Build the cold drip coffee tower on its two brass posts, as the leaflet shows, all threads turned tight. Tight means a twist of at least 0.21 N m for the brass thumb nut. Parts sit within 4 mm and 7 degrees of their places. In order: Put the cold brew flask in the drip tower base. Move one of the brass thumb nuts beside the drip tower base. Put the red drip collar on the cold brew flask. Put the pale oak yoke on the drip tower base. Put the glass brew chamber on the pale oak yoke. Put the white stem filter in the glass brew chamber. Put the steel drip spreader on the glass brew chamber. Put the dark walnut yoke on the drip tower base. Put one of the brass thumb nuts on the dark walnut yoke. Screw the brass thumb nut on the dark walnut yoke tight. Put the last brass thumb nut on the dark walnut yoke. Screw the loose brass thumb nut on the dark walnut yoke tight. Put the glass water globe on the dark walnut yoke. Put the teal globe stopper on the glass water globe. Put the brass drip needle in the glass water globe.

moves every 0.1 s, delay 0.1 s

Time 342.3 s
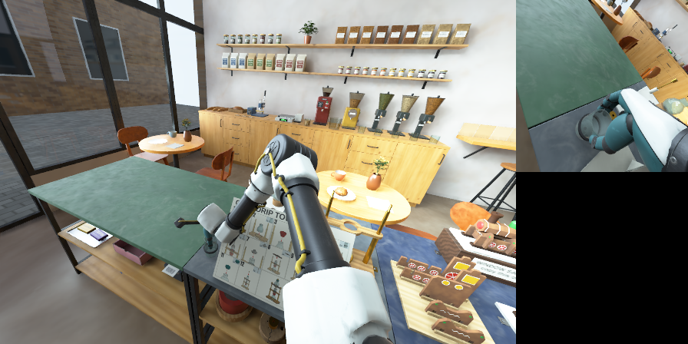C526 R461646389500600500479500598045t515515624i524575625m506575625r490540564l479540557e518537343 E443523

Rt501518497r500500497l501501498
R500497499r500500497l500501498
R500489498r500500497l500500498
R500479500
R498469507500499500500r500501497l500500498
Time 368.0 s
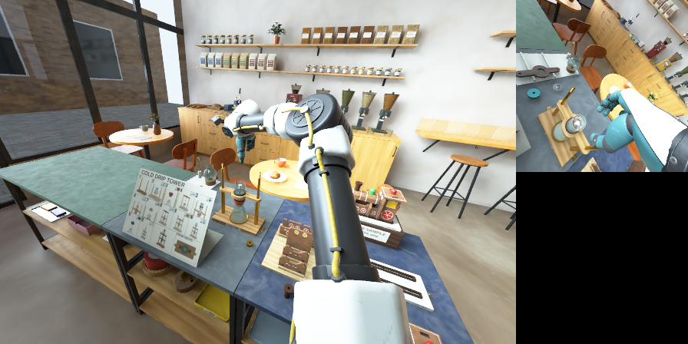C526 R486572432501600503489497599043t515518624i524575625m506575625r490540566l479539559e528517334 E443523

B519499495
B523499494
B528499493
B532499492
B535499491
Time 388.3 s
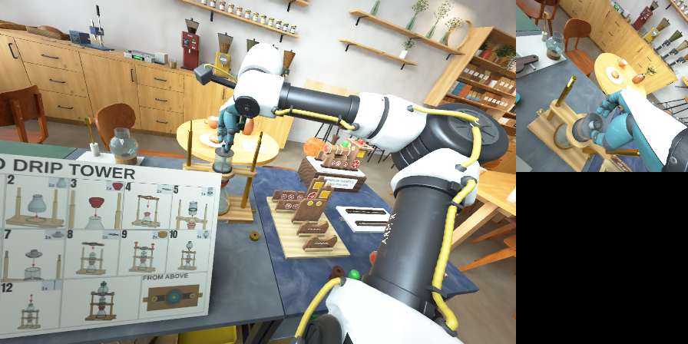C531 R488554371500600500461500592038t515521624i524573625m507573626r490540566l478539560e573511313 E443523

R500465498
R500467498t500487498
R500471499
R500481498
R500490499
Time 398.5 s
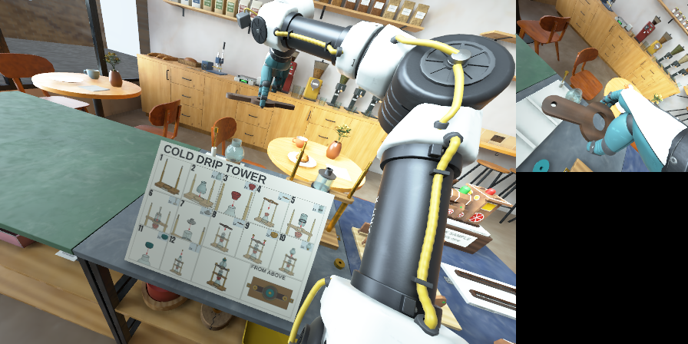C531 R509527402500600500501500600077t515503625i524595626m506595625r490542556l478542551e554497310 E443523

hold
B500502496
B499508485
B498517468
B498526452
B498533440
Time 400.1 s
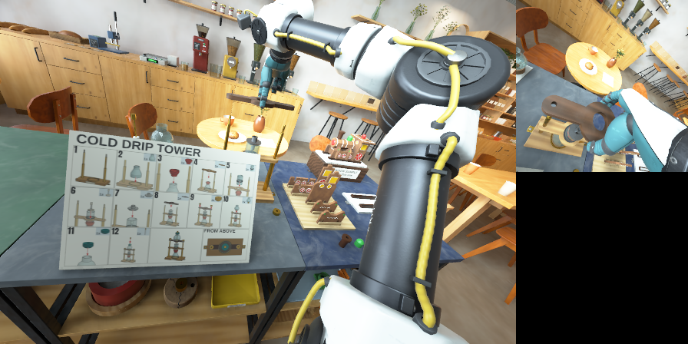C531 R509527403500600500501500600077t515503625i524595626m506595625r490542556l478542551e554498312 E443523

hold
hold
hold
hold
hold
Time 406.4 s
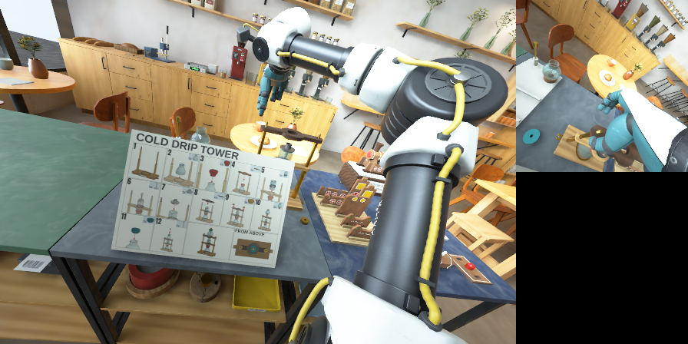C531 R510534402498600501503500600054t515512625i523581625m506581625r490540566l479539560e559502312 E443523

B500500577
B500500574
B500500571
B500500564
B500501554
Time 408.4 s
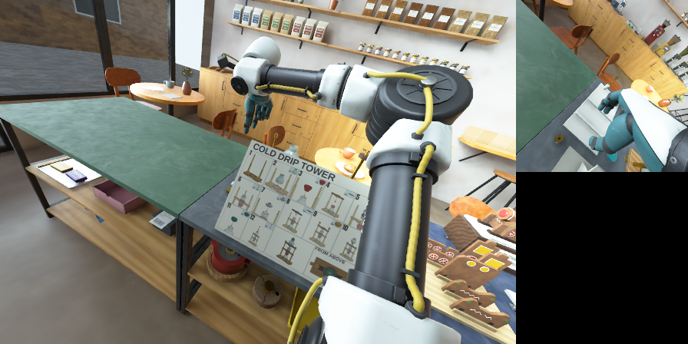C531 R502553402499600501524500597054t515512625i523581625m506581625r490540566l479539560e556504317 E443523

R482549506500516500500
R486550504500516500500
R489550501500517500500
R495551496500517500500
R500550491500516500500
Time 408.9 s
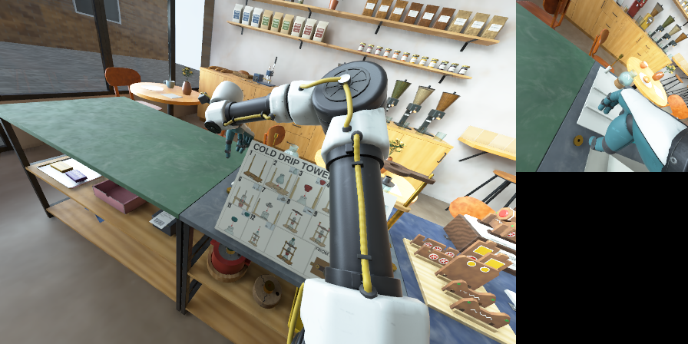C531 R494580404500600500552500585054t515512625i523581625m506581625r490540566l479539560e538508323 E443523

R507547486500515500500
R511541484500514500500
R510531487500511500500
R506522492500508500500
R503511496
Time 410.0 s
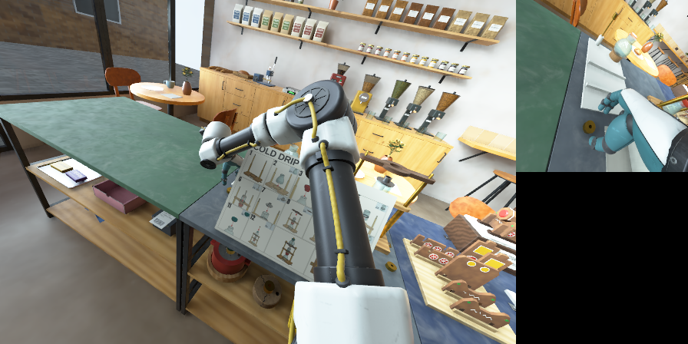C531 R498605398500600500572500569054t515512625i523581625m506581625r490540566l479539560e531516329 E443523

R501521498t500506500i500494500m500494500
R501518498t500512500i500488500m500488500
R501512498t500512500i500488500m500488500
Rt500511500i500488500m500488500
R500500499t500511500i500495500
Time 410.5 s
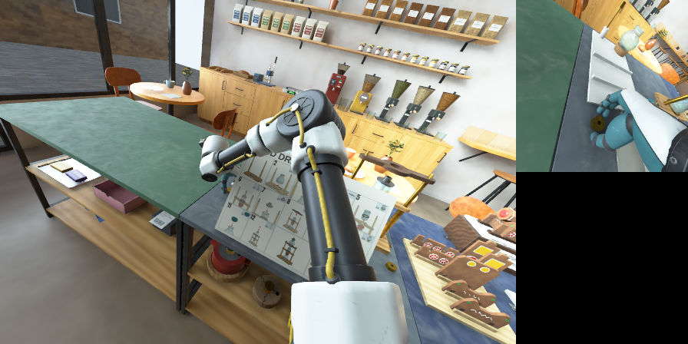C531 R498615398500600500572500569035t515522625i524571625m506571625r490540566l479539560e529521331 E443523

Rt500504500i500495500m500495500
Rt501504498i500497499m500498499l500500499
R501499499t502514495i499492498m499493497r500500498l500500498
Rt503525491i498487496m499488495r500500497l501500497
Rt503528490i498486496m499487495
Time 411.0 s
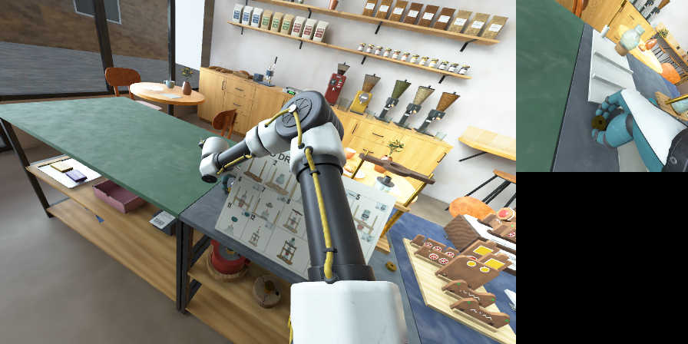C531 R498616398500600500572500569024t515527624i524565625m506565625r490541566l478539559e528521331 E443523

Rm500487495r500500497l501501497
Rr500500497
Ri498486495l500500498
R500497498r500500497l500500498
R500488498500499500500
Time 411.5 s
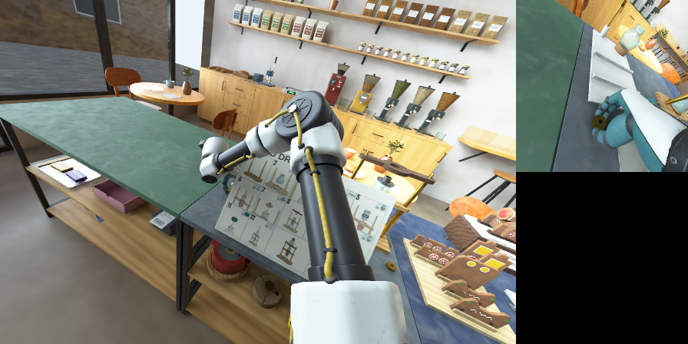C531 R498616398500600500572500569021t515528624i524564625m506564625r490540561l479540555e528521331 E443523

R499477499500497500500r500500497l500501498
R496465502501491500500
R492459505500485500500r499501498l500501498
R490456508500481500500
R489456510500480500500
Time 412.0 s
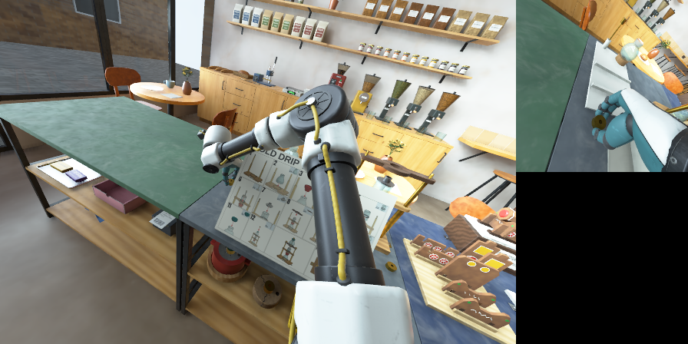C531 R496604399500600500563500577021t515528624i524564625m506564625r490540558l479541553e534516329 E443523

R492456511500480500500r500501499l500501499
R494455511500481500500
R498455511501481500500
R501455510501480500500r500502499
R504456508500480500500
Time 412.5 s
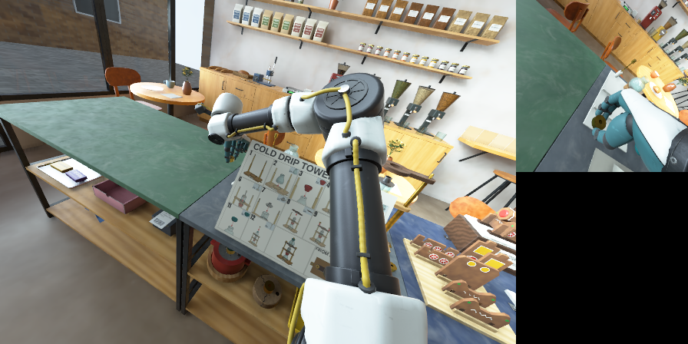C531 R492582406500600500532500595021t515528624i524564625m506564625r490542556l478542551e541511325 E443523

R506455508500480500500
R506455507500480500500
R506456506500481500500
R505461504501483500500
R504468503501486500500
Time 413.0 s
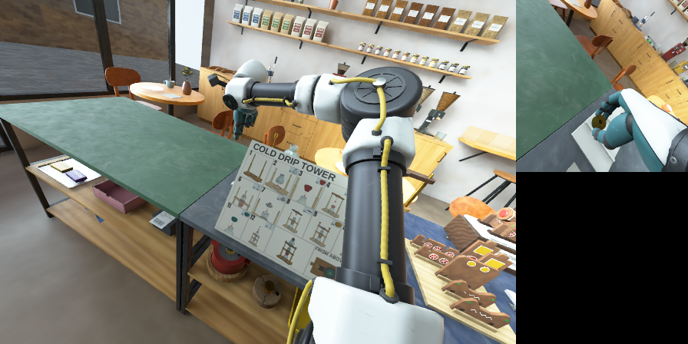C531 R494560410500600500497500600021t515528624i524564625m506564625r490543556l478542551e547507321 E443523

R503481501500491500500
hold
hold
hold
hold
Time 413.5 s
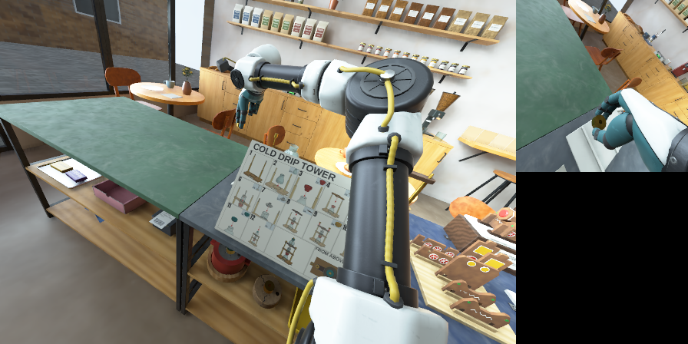C531 R495552412500600500484500599021t515528624i524564625m506564625r490543556l478542551e547505319 E443523

B500500492
B500500476
B500500459
B499500446
B499500437
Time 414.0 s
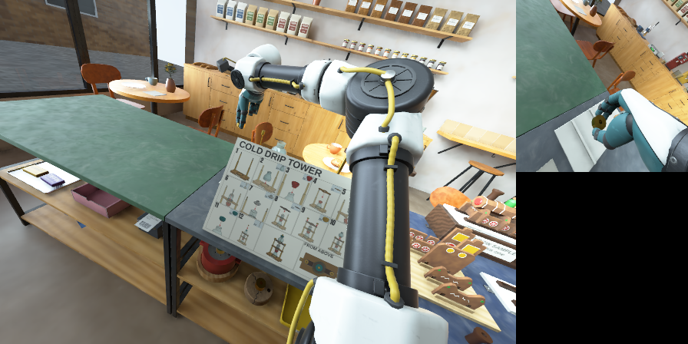C531 R496552412500600500484500599021t515528624i524564625m506564625r490543556l478542551e545505320 E443523

B499500431
B499500431
B499500434
B500500444
B500500456
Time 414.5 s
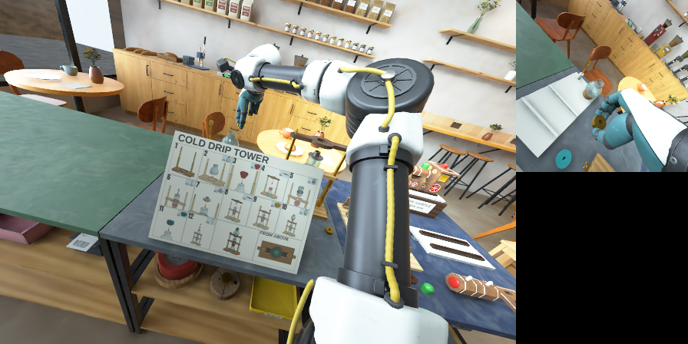C531 R495552412500600500484500599021t515528624i524564625m506564625r490543556l478542551e545505320 E443523

B500500474
hold
hold
hold
hold
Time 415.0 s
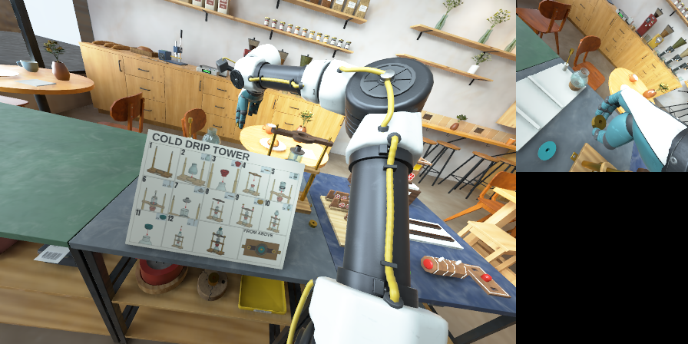C531 R495552412500600500484500599021t515528624i524564625m506564625r490543556l478542551e547505319 E443523

hold
R507493494500494500500
R512488491500487500500
R516485489500483500500
R517484489500482500500
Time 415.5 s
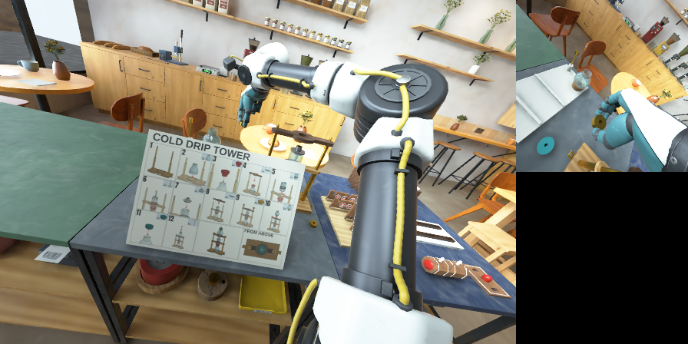C531 R499549410500600500472500596021t515528624i524564625m506564625r490543556l478542551e552505319 E443523

R517483490500482500500
R517482491500482500500
R517483492500482500500
R518483493500482500500
R520484494500482500500t502526491i497485495
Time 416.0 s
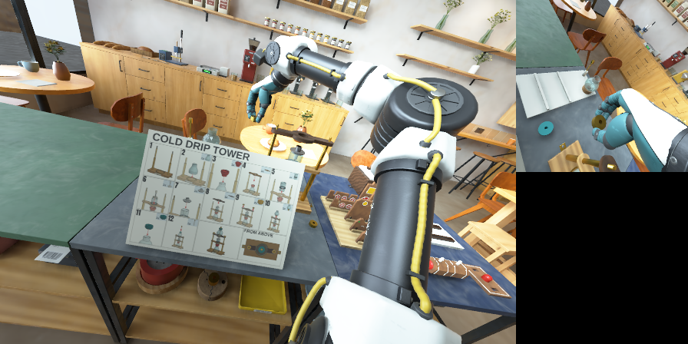C531 R507542406500600501443500582021t515528624i524564625m506564625r490543556l478542551e561507317 E443523

R521486494500482500500
R521487494499482500500
R522489494499482500500
R522491494500482500500
R523493494501482500500
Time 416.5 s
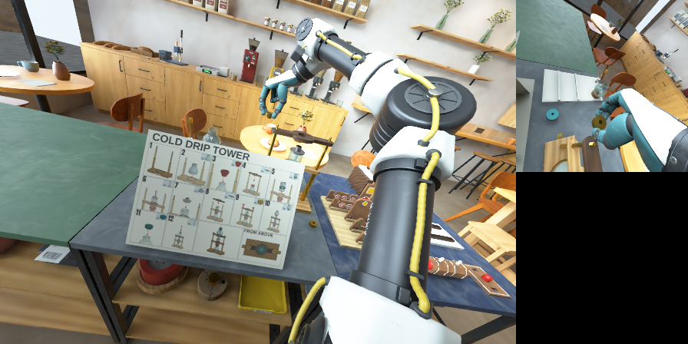C531 R518536405500600500420500559021t515528624i524564625m506564625r490543556l478542551e560507317 E443523

R520498495501482500500
R516503495500484499500
R509503495500490499500
hold
R501498496
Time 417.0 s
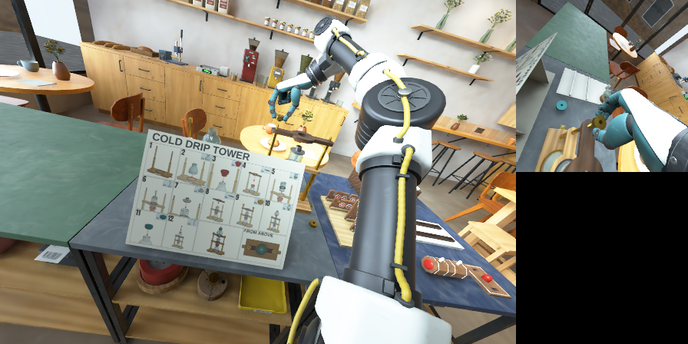C531 R526536404500600501407500538021t515528624i524564625m506564625r490543556l478542551e555509320 E443523

hold
hold
R500501497
R501503496
R501503496499500500500
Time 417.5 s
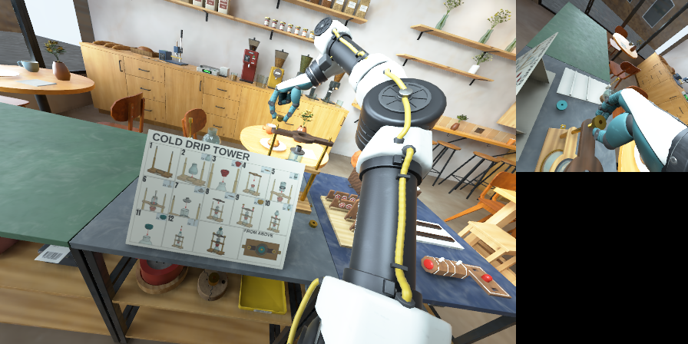C531 R526537404500600500407500538021t515528624i524564625m506564625r490543556l478542551e555509320 E443523

R501502496
R500503496
R500504496
R500504497
R500504497
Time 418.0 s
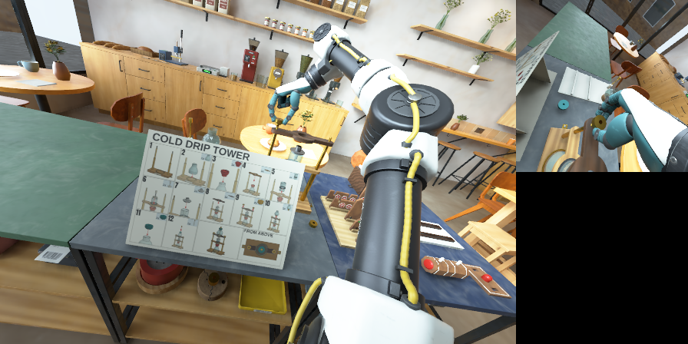C531 R526539403500600499407500538021t515528624i524564625m506564625r490543556l478542551e558510320 E443523

R500502497
hold
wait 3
R501499497
R502500497
hold
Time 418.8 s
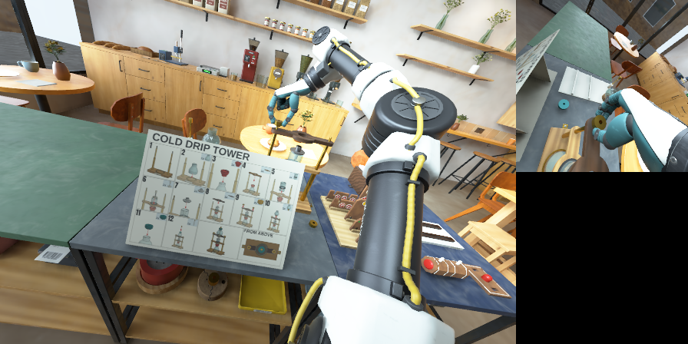C531 R526541403500600499407500538021t515528624i524564625m506564625r490543556l478542551e560511320 E443523

hold
hold
R500501496t503527490m500487494
R500504496500501500500
R501505497
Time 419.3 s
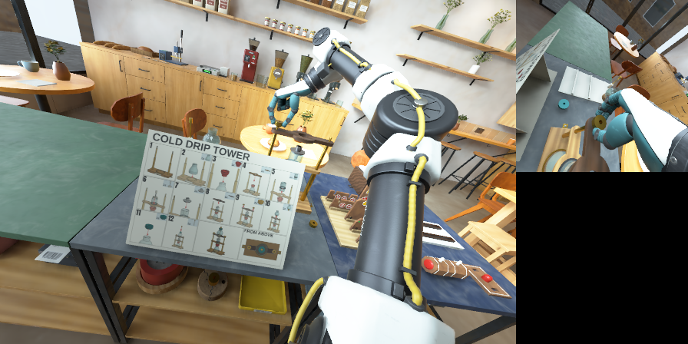C531 R526541403500600499407500538021t515528624i524564625m506564625r490543556l478542551e561511320 E443523

R501504497500503500500t503524492m499488495
R502503496500514499500t503520494i498488496m499490496
R502503496499525499500t503517496i498489497m499491497
R502502497500531499500t504514497i498490497m500492497
R502502498500534499500t505512497i498490497
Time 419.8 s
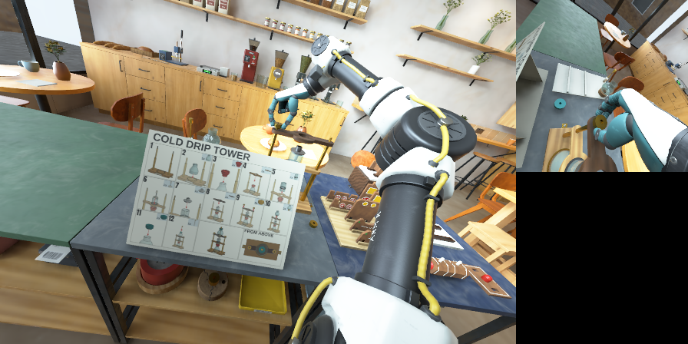C531 R527543403500600499416500555021t513529624i524565625m506566625r490543556l478542551e572516319 E443523

R501502498500537500500t504511497
R501502498500540500500m500490497
R501502497500544500500t502514496i498487496m499490497
R501502497499548499500t502517495i498486495m499489496
R501502497499552499500t501518494i497485495m499489496
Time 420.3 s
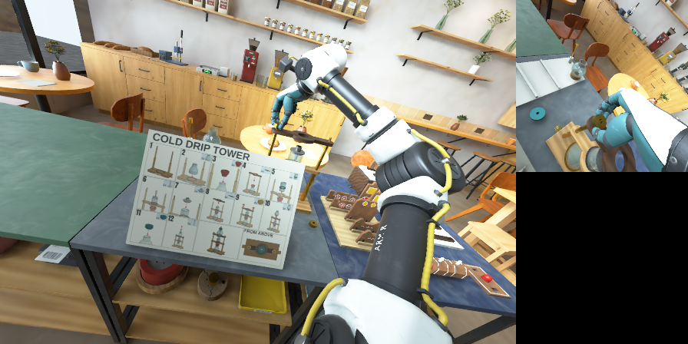C531 R526543403499600500469500595022t516529624i524566625m507565625r490543556l478542551e579528320 E443523

R501501497499554499500
R501501497500556499500t501519494m500489496
R501501497500556499500t500521493i498484495
R501501497500556500500t499522493
R501502498499555500500
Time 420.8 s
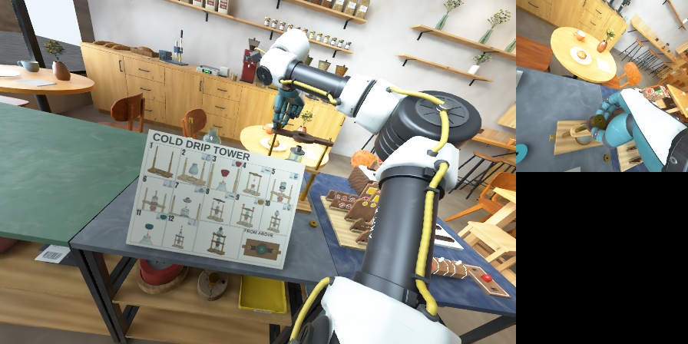C531 R527543403499600500560500580022t518528624i523565625m507563624r490543556l478542551e563508317 E443523

R500501498499547500500m499491497
R500501497499535499500t499522493i497488496m499492497
R501501497500527499500t501520494m499493497
R501501497500524500500t501519495i498489497
R500502497500523500500t501516496i499491497m500495498
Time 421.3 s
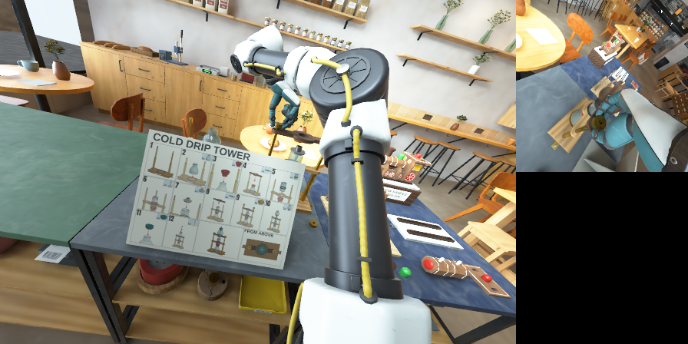C531 R527543403499600501598501517022t515527624i523564625m506563624r490543556l478542551e533505321 E443523

R500501497499516500500t500507498i500496499m500498499
R499499497t500499500i500501500m500501500
Rt500497500i500503500m500502500
Rt501496500i499504500m500503500
R501499496500493500500
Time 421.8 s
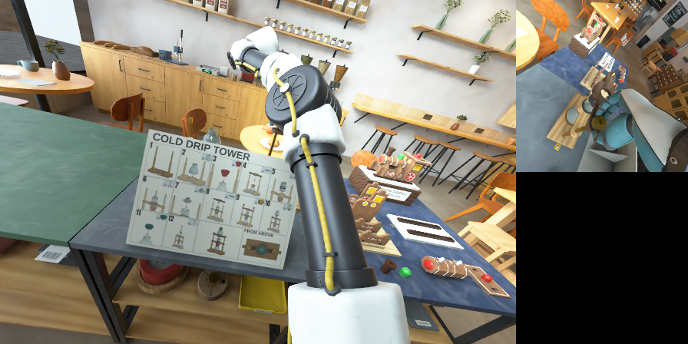C531 R527543403499600500600501495026t515525624i524565625m506565624r490543556l478542551e521513325 E443523

R501499497500484500500
R502498496501479500500m500502500r500499501l500500501
R501498497501477500500t500501500i501501500r500498504l501498502
R500498498500475500500r500499503l500499503
R501499499500465500500i501501500m500501501r500498506l501498505
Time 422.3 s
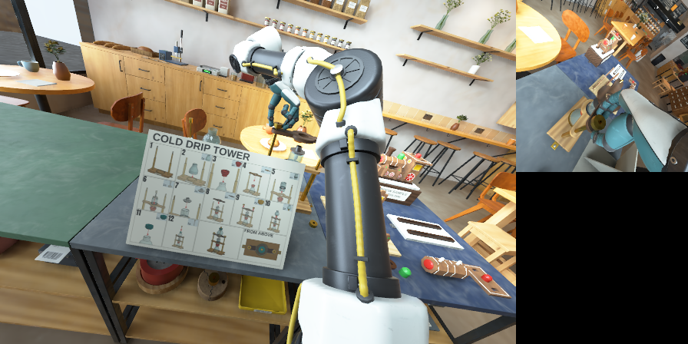C531 R527543403499600500598500522031t515522624i523568625m506568624r490542557l478542552e535505321 E443523

R501499499500455500500m500501501r500499505l500499503
R501498498500449501500i500501500r500500504
R501498498500448501500r500500502l500500502
R500499498500447501500r500500502
R499499498500447500500
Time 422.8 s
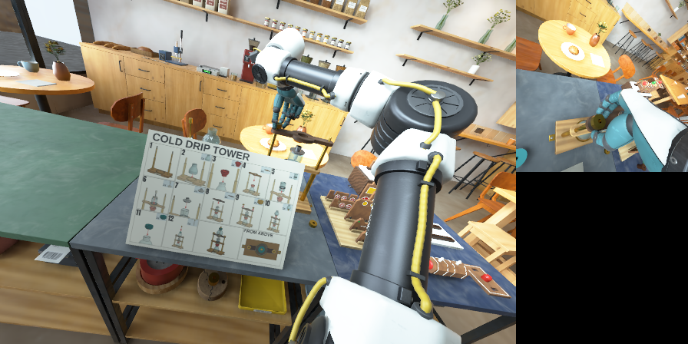C531 R527543403499600499553501585032t515523624i524570625m506570625r490541564l478540556e565510318 E443523

R499499498501448500500r500500502l500500502
R500499498501449500500
R501498499500452500500
R501498499500457500500l501499501
R501498498500460500500
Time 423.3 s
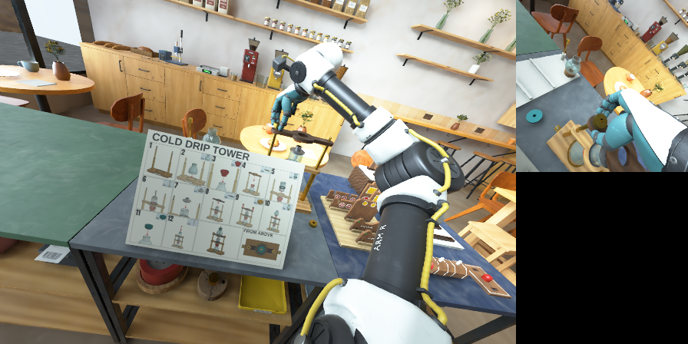C531 R526543403500600499464501593032t515523624i524570625m506570625r490541566l478540559e579528320 E443523

R501498497500462500500
R501498498500465500500
R500497498501469500500t500505500i500496500m500499500
R499497498501481501500i500501500
R499497497
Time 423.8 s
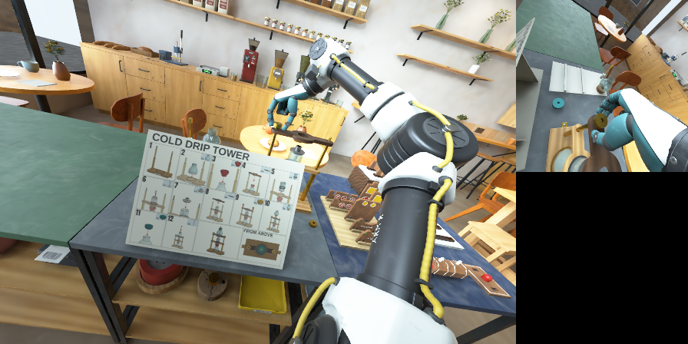C531 R527543403501600499415501552031t515524624i524570625m506570625r490541566l479539560e570516319 E443523

Ri500501500
Rt500509497i499494499m500495498r500500499l500501499
Rt502521493i499487497m500489496r500500497l500500497
Rt503528489i498485496m500485494l501500497
Rt503526491i499488497m500487495r500500497l501500497
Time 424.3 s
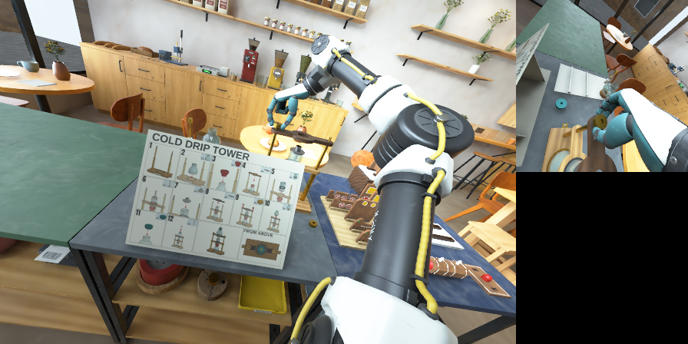C531 R526543403500600499412500547023t515529624i524567625m506567625r490541565l479539559e568514319 E443523

Rt502522493i498491498m499489496r500500497l501501497
hold
R499498498t502521493r500500497l500500498
Rt502520493m500490496r500500497l500500498
R500498498t502522492i499490497l500500498
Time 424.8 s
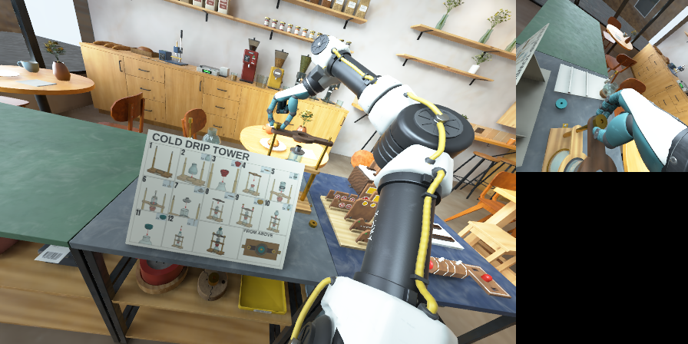C531 R526543403500600499412500547022t515530624i523566625m505566625r490541561l479540554e568514319 E443523

Rt502525491i499489497m500489496r500501497l500501498
Rt503527489i499488496m500488495
R501498498500510500500t502526490l500501499
R501498498500524499500r499501499l500501499
R501498498501532500500t502525491i498489497m500488496
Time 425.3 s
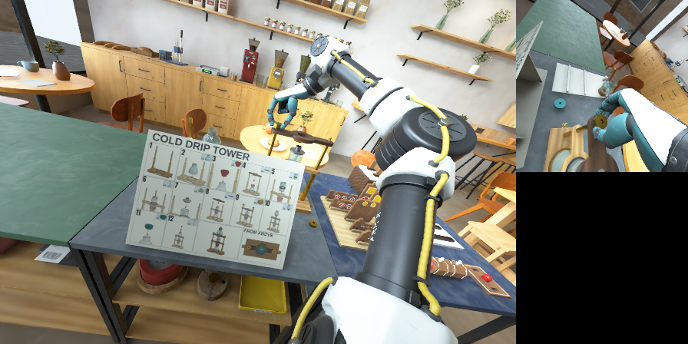C531 R526543403500600499417501556021t515530624i524566625m506566625r491541557l479541552e570515319 E443523

R500498498501536500500
R500497498501539500500t503524491m500489496r500501499
R500498498500542500500t502522492i498489497
R501498499500546500500
R501498499500549500500t502521493i498490497m500489496
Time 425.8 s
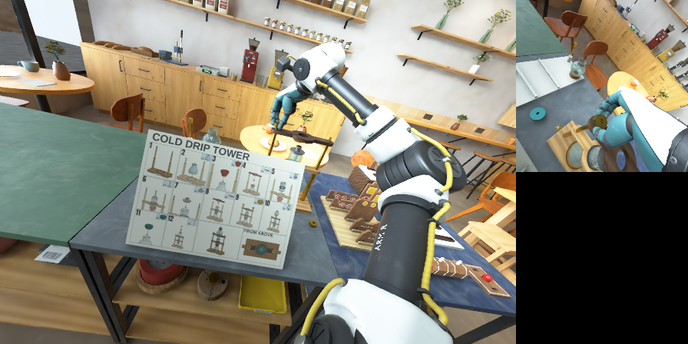C531 R526543403499600499471500596022t515530624i524566625m506567625r490543556l478541551e579528320 E443523

R501498498500551499500m500490496
R501498498500553500500
R502497498500554500500t501518494i499491498m500491497
R502497498500554500500t501521493i499490497m499490496
R502498498500553500500
